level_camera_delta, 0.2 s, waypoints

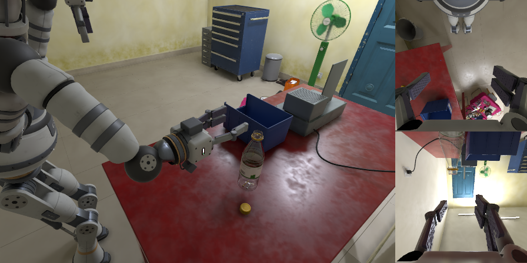R 80 288 432, 78 0 62, -62 0 78, 60. L -358 167 737, 0 100 0, -39 0 92, 120. Camera 561, 0 59 81, 100 0 0

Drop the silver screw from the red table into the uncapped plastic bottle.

R490494497500499501500 L500500500500500500500
